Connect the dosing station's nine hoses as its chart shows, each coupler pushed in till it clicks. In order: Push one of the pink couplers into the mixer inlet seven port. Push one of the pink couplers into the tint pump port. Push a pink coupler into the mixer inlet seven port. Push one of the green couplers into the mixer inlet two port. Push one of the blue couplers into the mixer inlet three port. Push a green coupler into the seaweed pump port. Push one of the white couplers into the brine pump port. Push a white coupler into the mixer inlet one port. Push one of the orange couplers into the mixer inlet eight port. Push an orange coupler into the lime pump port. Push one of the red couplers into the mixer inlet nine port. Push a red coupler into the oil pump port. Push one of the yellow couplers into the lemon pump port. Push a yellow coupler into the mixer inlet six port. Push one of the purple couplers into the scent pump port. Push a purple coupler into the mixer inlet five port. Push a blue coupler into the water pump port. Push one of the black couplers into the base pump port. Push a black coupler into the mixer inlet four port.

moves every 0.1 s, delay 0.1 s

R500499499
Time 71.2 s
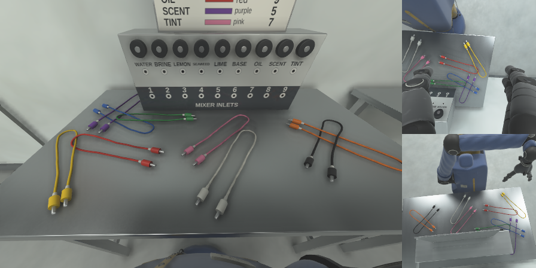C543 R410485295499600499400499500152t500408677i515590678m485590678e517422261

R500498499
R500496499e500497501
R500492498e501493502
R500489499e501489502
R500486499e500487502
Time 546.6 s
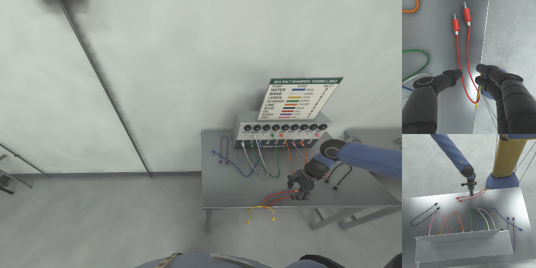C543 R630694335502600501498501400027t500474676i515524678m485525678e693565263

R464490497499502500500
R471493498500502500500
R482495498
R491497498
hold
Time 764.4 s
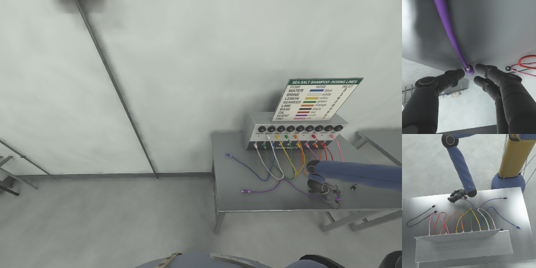C543 R712718332579561494529472591019t500480675i515522678m485522678e686581282

Ri500495500m500495500
Rt500503501i500495500m500495500
Rt500503501i500495500m500495500
Rt500504501i500495500m500495500
Rt500499500i500498500m500495500
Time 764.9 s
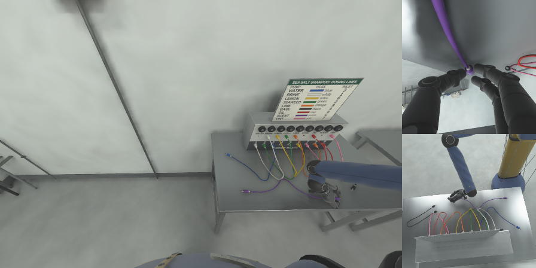C543 R712718332579561494529471591011t500483676i515519678m485515678e686581282

Ri500499500m500495500
Rm500495500
Rt500506498i500495498m500497498
Rt500516494i500488496m500491495
Rt500525489i500480492m500485492
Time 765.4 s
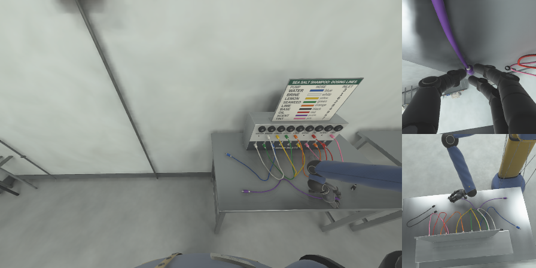C543 R712718332579561495529470591005t500485676i515519678m485507677e686580282

Ri500479492
Rt500515492i500481493m500494497
Rt500516492i500480493m500494497
Rt500519490i500477492m500492496
Ri500477491m500491495
R499497499t500520490i500476491
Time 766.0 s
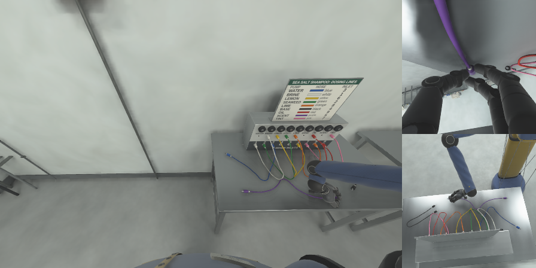C543 R712718332579561495529470591000t500489675i515519678m485500674e686581282

R499491499
R499482499i500474490e504490495
R498475498t500515493i500477491m500495498e505487493
R498476498t500510496i500482493m500499500
R498481499t500507497i500484494m500501501
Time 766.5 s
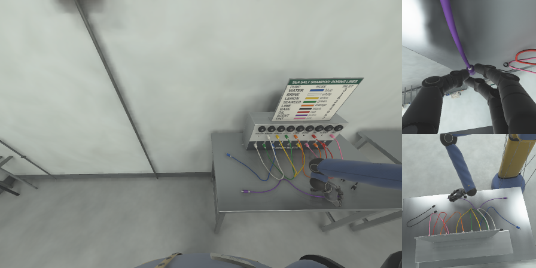C543 R712712331579561494529471591000t500489675i515519679m485500673e687577279

R499489499
Rt500507497i500485495
hold
hold
hold
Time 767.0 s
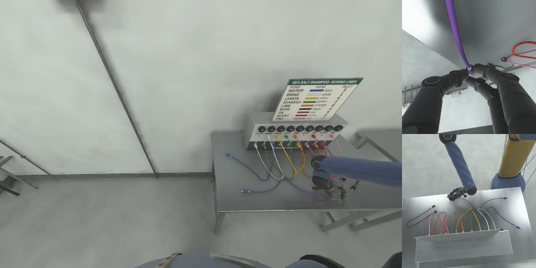C543 R712708332579561494529471591000t500488676i515519679m485501675e688575277

hold
R498497499
hold
hold
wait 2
R506494497500497500500
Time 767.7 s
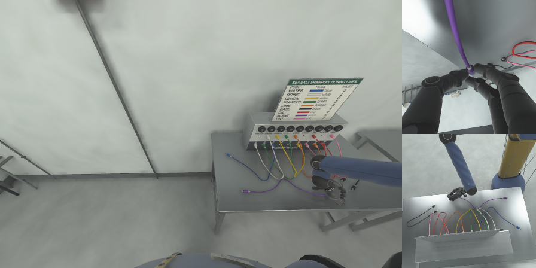C543 R712707332579561494529471591000t500488676i515519679m485501675e688575277

R513490496500493500500
R520486497500489500500t500509496i500484493m500499499
R525483500500485500500
R524482503500484501500t500513494i500481492m500496498
R520482505501484501500t500515493i500479491m500494497
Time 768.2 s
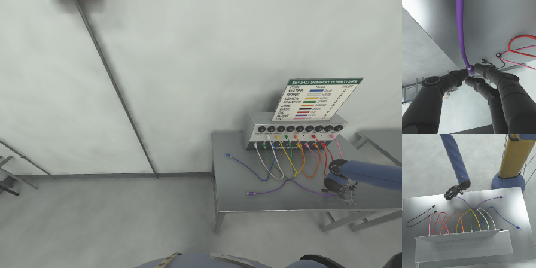C543 R722702332579561507512472595000t500488676i515519678m485501674e693568262

R516482508501483501500t500518491i500477490m500493496
R516482509501483500500t500520490i500475489m500492496
R516482511501483500500t500521489i500474488m500491495
R516481513501481501500e501487455
R517480514501480501500e500489460
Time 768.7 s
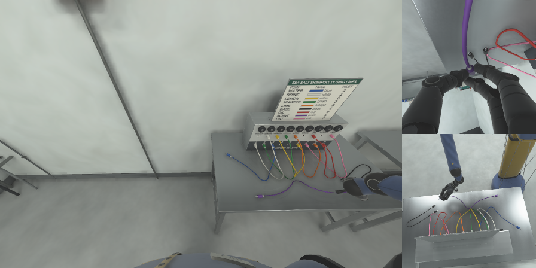C543 R731694338573562529485473595000t500489675i515519678m485499673e696558237

R516480515501480500500e498491470
R514481518501480500500
R513482521501480500500
R511482523501480500500
R509482526501481500500
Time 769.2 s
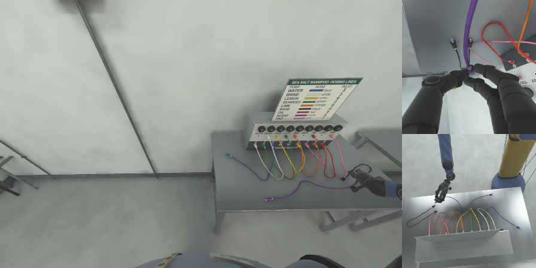C543 R739684350559562552453474584000t500489675i515519678m485499673e696554222

R505483530501481500500
R502483535501481500500
R499485538500481500500
R496485541500481500500
R495486542500482500500
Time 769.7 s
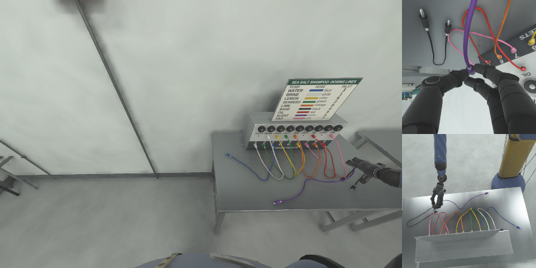C543 R741677369538562569427474563000t500489675i515519678m485499673e696553223

R495487542500483500500
R495488542501483500500t500517492i500475489m500493497
R496490541501485500500t500520491i500473488m500492496
R496492541500487500500t500518492i500475489m500493497
R496496539500489500500t500515493i500477490m500496498
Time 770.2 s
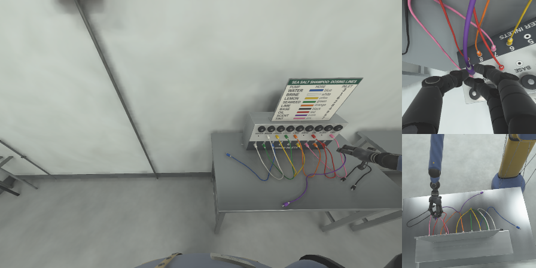C543 R739672392515561577411474538000t500489675i515519678m485499673e696557236

R497499537500491500500t500509496i500481492m500499500
R498502534500494500500t500506498i500484494m500502501
R498503532500495499500e494512542
R499504529500497499500t500508497i500483493
R499503526501498499500t500510496m500499499
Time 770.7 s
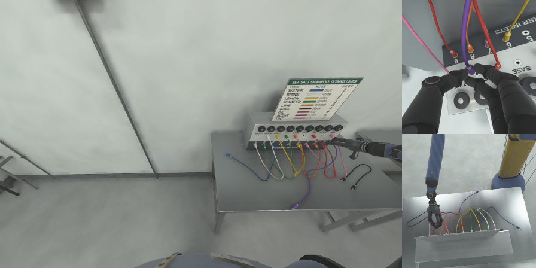C543 R738674412504562579407474525000t500487676i515518678m485501674e694563254

R498504517500498500500t500509497i500484494
R499501510t500508497m500501500
R499498504
hold
hold
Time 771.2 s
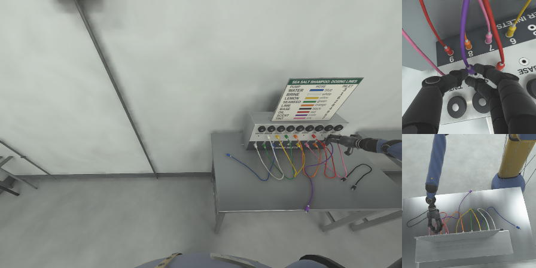C543 R738676419502562579406474523000t500487677i515518678m485501674e692566264

hold
hold
hold
R499498499
hold
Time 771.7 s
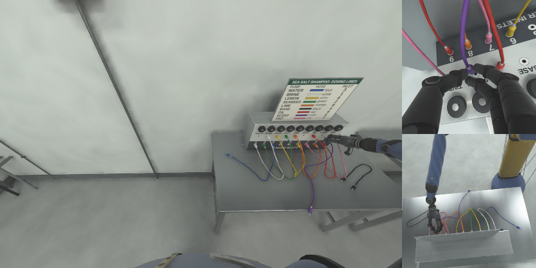C543 R738676419502562579406474523000t500487677i515518678m485502674e692566264

hold
hold
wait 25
R498497500
R497497502500501500500
R496497504500502500500
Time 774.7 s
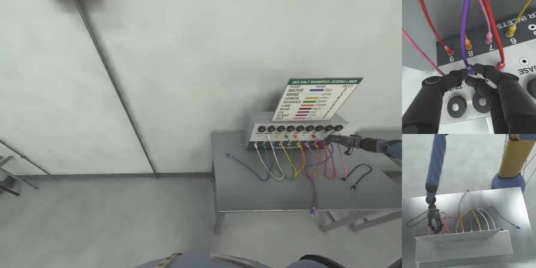C543 R738675420503562579406474524000t500487677i515518678m485502674e692566265

R496497504500502500500
R496497504500502499500
R496497503
R496497504500501500500
R498497504
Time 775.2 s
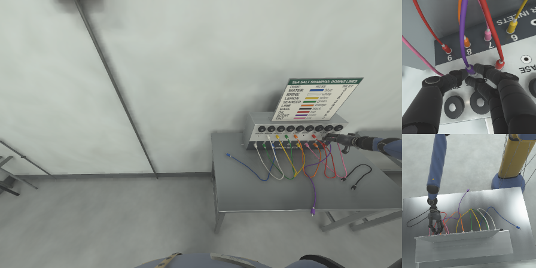C543 R736675422505562579407475526000t500487677i515518678m485502674e692566266

R498498504
R498498504
R499498504
R499497503
R499497503
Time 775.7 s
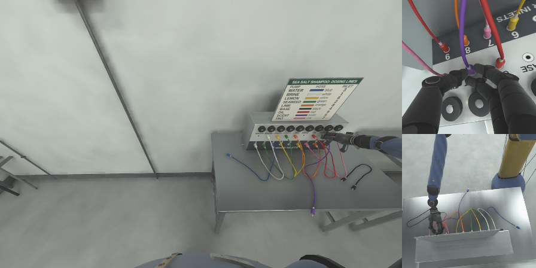C543 R736675425506562578407474527000t500487677i515518678m485502674e691567268

R499497503
R499497503
R498497504t500511495i500483493m500497499
R498497504t500514494i500481492m500495498
R498497504t500516492i500479491m500494497
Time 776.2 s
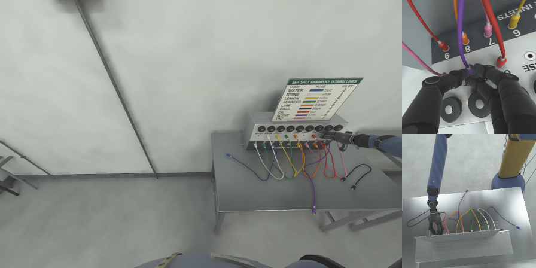C543 R736675427506562578407474527000t500487677i515518678m485501674e691567270

R498498503t500519491i500477490m500493497
Rt500521490i500475489m500492496
Rt500522489i500474488m500491495
Ri500473488m500491495
hold
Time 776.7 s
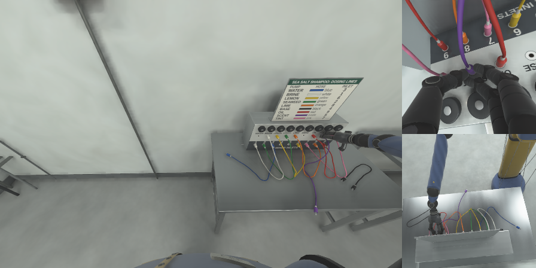C543 R736675427506562578407474527000t500488676i515518678m485498673e690567271

hold
R499497501501500500500t500520490i500476489m500492496
Rt500509496i500489496m500497498
R500498499t500499500i500500501m500501500
Rt500498500i500502500m500502500
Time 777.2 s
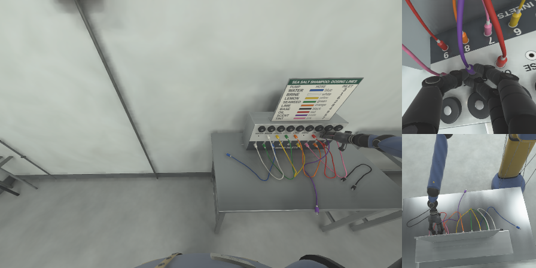C543 R736675428506562579407474527000t500488676i515518678m485498673e690567271

R499498498t500497500i500503500m500503500
R498498497t500497500i500503499m500504500
R498498495501499500500t500492500i500507499m500515502
R497498494i500506500m500517504
R497499494501499500500i500502500m500515504
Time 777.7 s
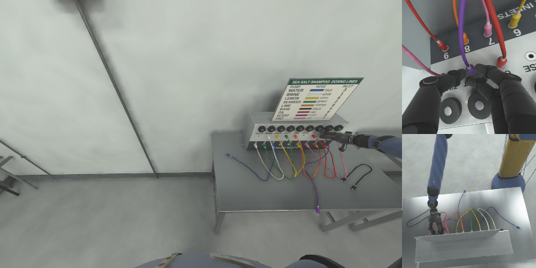C543 R736676426505561579407474526008t500483676i515523678m485505674e691567270

R497499494501499500500t500498500i500497500m500509503
R497499494501498500500t500499500i500495500m500505501
hold
Ri500498500
hold
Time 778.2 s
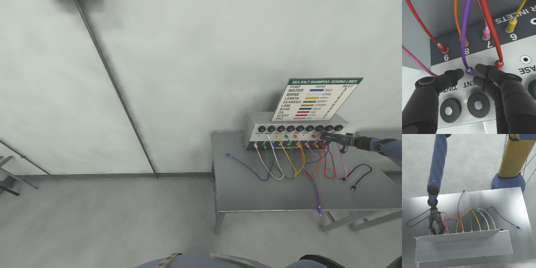C543 R735676424503560580406474524021t500477676i515522678m485520678e691567268

Rt500505500i500495500m500496500
hold
Ri500495500
Rt500505500i500495500m500496500
Ri500495500m500496500
Rt500505500i500495500m500496500
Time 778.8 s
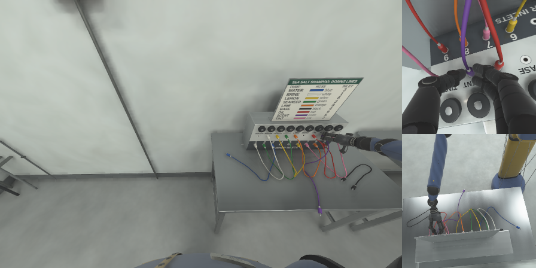C543 R735676424503560580406474524011t500483676i515516678m485517678e691567268

Rt500505500i500495500m500496500
Rt500499500i500498500m500496500
Rt500499500i500500499m500496501
Ri500500499m500496500
Rt500502499i500498499m500499500
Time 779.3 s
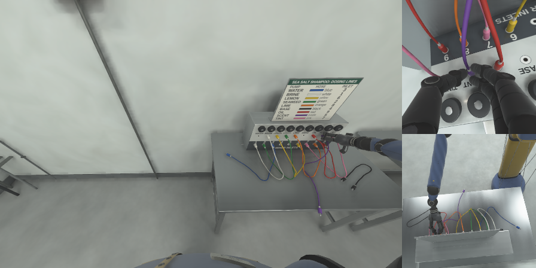C543 R735676424503560580406474524003t500485677i515512678m485510678e691567268

Rt500506498i500495499m500497498
hold
hold
Ri500495498
R498498501i500494498
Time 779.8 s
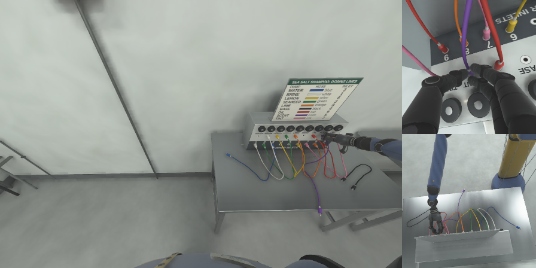C543 R735676424503560580406474524000t500488676i515512678m485508677e691567268

R498498503
R498497505
R498497507
R498498508
R498498509
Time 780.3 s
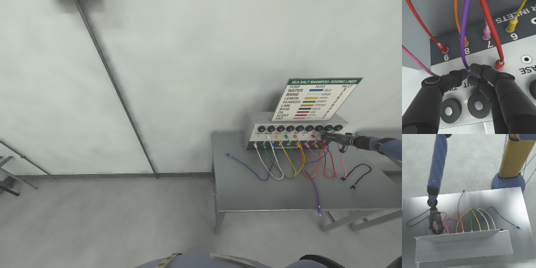C543 R736676426503561580406474524000t500487676i515511678m485508677e691568270

R498497510
R498497511t500504499i500495499
hold
hold
hold
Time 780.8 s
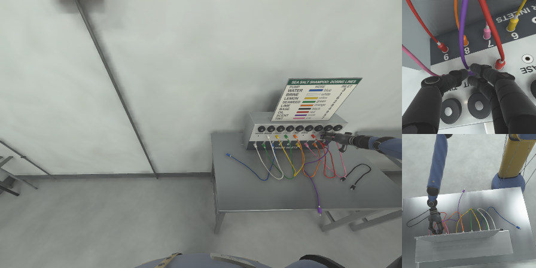C543 R736676427503561579406474524000t500487676i515511678m485507676e691568271

hold
R497498510
R496498511
R496497512
hold
R496498510
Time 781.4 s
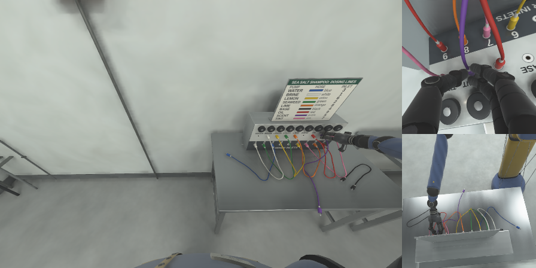C543 R736676427503561579407474524000t500487676i515511678m485507676e690568272

R496498511
hold
R497498511
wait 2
R497498507t500503499i500497499
R497498504t500501500i500499500
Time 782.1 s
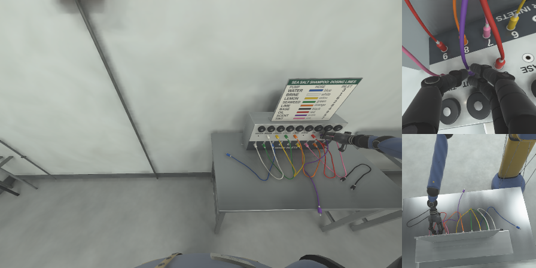C543 R736676428503561579407474524000t500487676i515511678m485507676e690568272

R497499502t500499500i500501500m500501500
R496498501t500497500i500503500m500503500
R497498500t500496500i500504500m500504500
R497498499t500495500i500508500m500508500
R498497495t500487501i500513500m500513501e499500504
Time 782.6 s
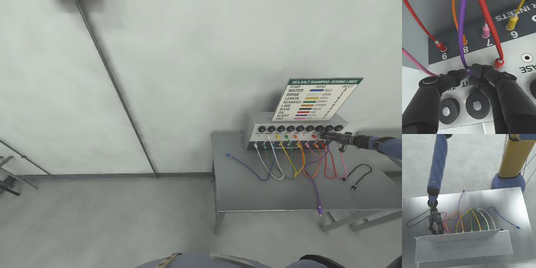C543 R735676426503560580406474524006t500484675i515514678m485510676e691568270

R498496490t500486501i500510500m500512501
R499493484t500491501i500505500m500509501
R500491478t500499500i500501500
R498483472500496500500t500503500
R495477469500492500500
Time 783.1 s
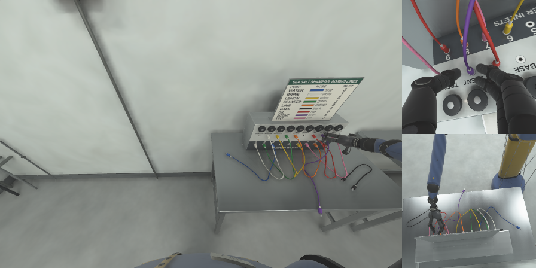C543 R735673419503560580406474523030t500472677i515525678m485524678e692565263

R490482469500487500500
R483493472500483499500
R479502474500481499500
R477506475500481500500
R475507474500481500500
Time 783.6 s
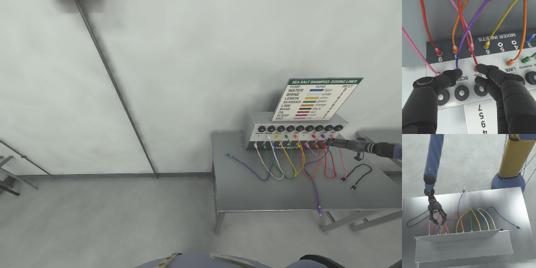C543 R727669404483560578403476497028t500474676i515525678m485524678e695561250

R474507472501481500500
R474507471501481500500
R473507472500481500500
R474506474500481500500
R476506476500482500500
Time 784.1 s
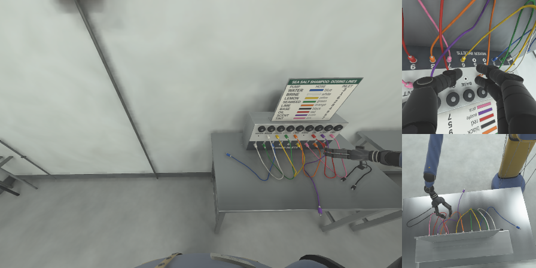C543 R713674389459560568409477465027t500474676i515525678m485524678e695560245

R483504483500485500500
R491501491500489500500
R496499497500493500500
hold
hold
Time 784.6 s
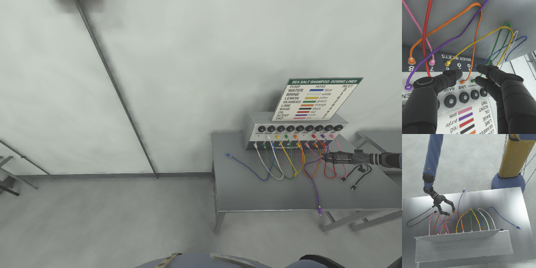C543 R707676383446560559418478447027t500474676i515525678m485524678e695561247

hold
hold
B500497500
R499498499 B500492500
B501485500
B501480500
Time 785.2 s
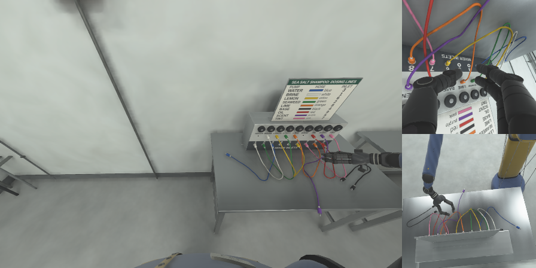C543 R707676383446560559418478447027t500474676i515525678m485524678e696561248

B501475501
B502471501
B502468500
B502466500
B502465500
